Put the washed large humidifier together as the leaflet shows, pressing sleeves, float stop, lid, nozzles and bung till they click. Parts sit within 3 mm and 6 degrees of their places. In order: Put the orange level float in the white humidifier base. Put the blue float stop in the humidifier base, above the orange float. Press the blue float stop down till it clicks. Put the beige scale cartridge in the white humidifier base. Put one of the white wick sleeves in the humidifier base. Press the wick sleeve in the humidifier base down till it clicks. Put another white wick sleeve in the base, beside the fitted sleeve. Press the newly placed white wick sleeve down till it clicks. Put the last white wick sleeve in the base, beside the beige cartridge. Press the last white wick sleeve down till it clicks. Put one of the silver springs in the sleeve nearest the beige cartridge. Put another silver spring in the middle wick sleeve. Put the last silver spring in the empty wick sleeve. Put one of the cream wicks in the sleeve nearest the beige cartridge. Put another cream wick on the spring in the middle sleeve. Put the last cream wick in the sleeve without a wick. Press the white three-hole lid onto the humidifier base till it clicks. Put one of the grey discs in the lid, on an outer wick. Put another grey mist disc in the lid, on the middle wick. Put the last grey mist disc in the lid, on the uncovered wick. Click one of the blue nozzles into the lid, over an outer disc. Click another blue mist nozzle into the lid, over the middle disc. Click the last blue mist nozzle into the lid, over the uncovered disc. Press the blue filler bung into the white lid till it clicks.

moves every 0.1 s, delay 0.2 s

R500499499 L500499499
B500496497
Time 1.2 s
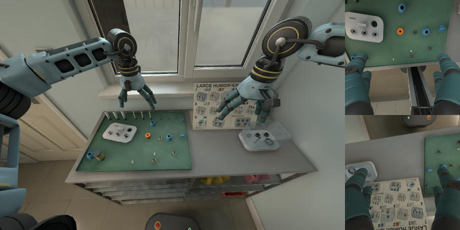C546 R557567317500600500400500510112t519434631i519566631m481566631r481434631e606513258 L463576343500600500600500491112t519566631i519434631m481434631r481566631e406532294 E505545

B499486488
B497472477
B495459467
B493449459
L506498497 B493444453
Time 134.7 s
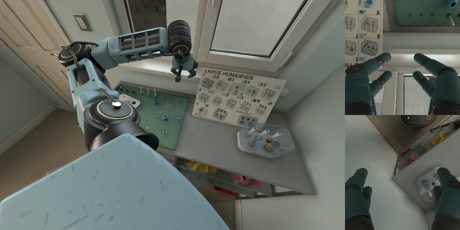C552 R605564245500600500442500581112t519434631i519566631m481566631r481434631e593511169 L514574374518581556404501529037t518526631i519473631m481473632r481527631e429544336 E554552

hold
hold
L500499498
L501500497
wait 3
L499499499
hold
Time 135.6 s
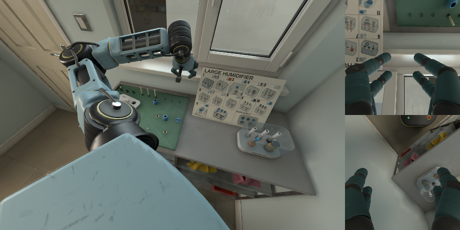C552 R605564245500600500442500581112t519434631i519566631m481566631r481434631e593511169 L514574373517581556404500529037t518526631i519473631m481473632r481527631e430544337 E554552

hold
B496505500
B488516500
B478528501
B472536501
B472536501
L496500501500500500500 B478529501
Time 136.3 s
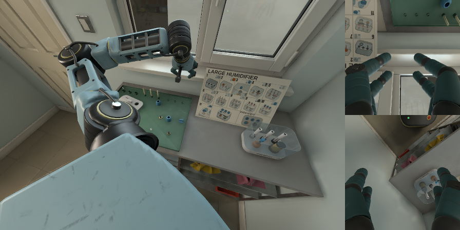C552 R603565245499600500442499581112t519434631i519566631m481566631r481434631e592511169 L513573373517581557404500529037t518526631i519473631m481473632r481527631e429544336 E554552

B488515500
hold
hold
hold
hold
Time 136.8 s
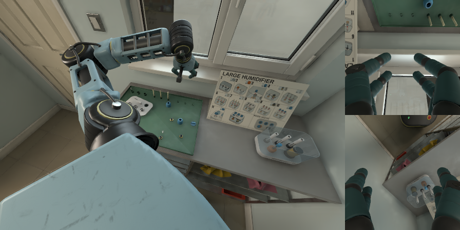C552 R606564244500600500442500581112t519434631i519566631m481566631r481434631e594511168 L515574373517581556404500529037t518526631i519473631m481473632r481527631e432544337 E554552

hold
L494500500
hold
hold
hold
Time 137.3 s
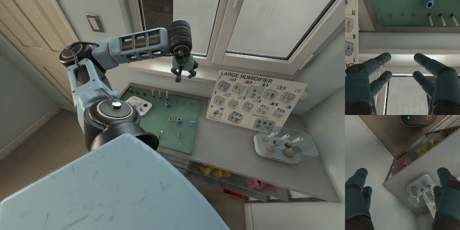C552 R605564245500600500442500581112t519434631i519566631m481566631r481434631e594511168 L514574373517581556404500529037t518526631i519473631m481473632r481527631e431544336 E554552

hold
hold
hold
hold
R500503499 L500502499
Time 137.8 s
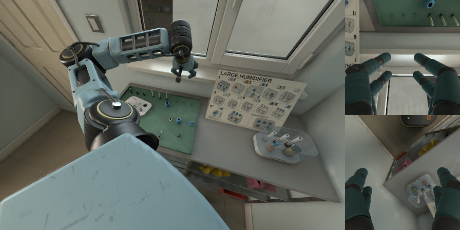C552 R604564245500600500442500581112t519434631i519566631m481566631r481434631e593511169 L514574373517581556404500529037t518526631i519473631m481473632r481527631e430544337 E554552

R500509499e500509501 L500508499e501510501
R500517498e500518501 L500517499e501519501
R499526498e500526501 L499525499e501526501
R499532499e501529500 L499532499e500528500
R499533499e501529501 L499533498e500528500
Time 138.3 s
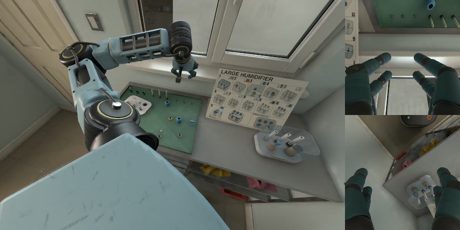C552 R605565245500600500442500581112t519434631i519566631m481566631r481434631e593510169 L514574373517581556404500529037t518526631i519473631m481473632r481527631e430543337 E554552

R500530499e501528501 L500530498e500528500
R500527498e500527501 L500526498e501527501
R500527498e500527501 L499526499e501528501
R499527498e500528501 L499527499e501528501
R499528499e501528501 L499527499e501529501
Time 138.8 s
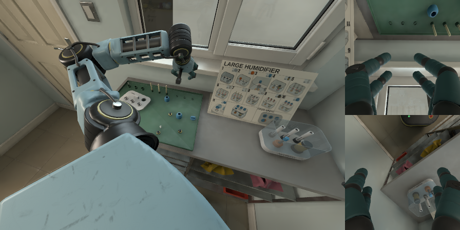C552 R605566245500600500442500581112t519434631i519566631m481566631r481434631e593510169 L514575373517581556404500529037t518526631i519473631m481473632r481527631e430543337 E554552

R499525499e500527501 L499525499e501527501
R500524499e500527501 L500523499e502528501
R500519499e499526501 L500520499e502528502
R499513499e500519501 L500513499e502521502
R499506499e500510501
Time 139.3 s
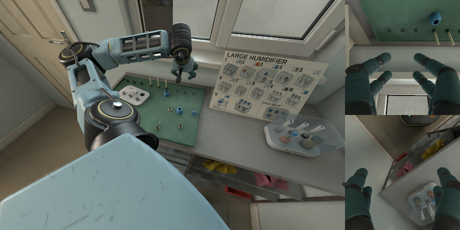C552 R605566245500600500442500581112t519434631i519566631m481566631r481434631e593510169 L514575373517581556404500529037t518526631i519473631m481473632r481527631e430543337 E554552

hold
hold
hold
L489500503500497500500
L476501509500493500500
L459502516500487500500
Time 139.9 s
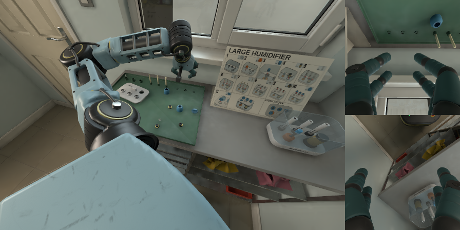C552 R605564245500600500442500581112t519434631i519566631m481566631r481434631e593511169 L514574373517581556404500529037t518526631i519473631m481473632r481527631e430544337 E554552

L448502521499484500500
L440502525499481500500
L437503526499480500500
L436502527500479500500
L436502526499480501500e482491476
